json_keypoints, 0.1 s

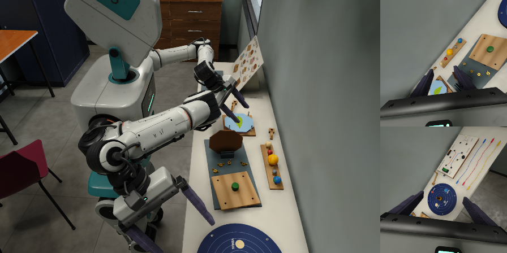R 312 -464 403, 55 -15 -82, -78 -42 -45, 128. L 489 136 287, 61 7 -79, -49 -75 -45, 65. Base. Camera 351 -745 986, -6 74 -67, 100 8 -1
{"right": {"points": [245.2, -446.5, 501.0, 369.8, -433.3, 436.3, 253.6, -495.7, 369.1]}, "left": {"points": [415.2, 127.0, 381.6, 468.0, 103.8, 268.1, 509.7, 167.7, 306.6]}, "base": [0.0, 0.0, 0.000]}

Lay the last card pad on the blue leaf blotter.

{"right": {"points": [245.1, -446.4, 501.0, 369.7, -433.2, 436.4, 253.6, -495.7, 369.2]}, "left": {"points": [404.6, 141.5, 352.0, 452.0, 126.3, 240.4, 463.6, 170.3, 248.9]}}
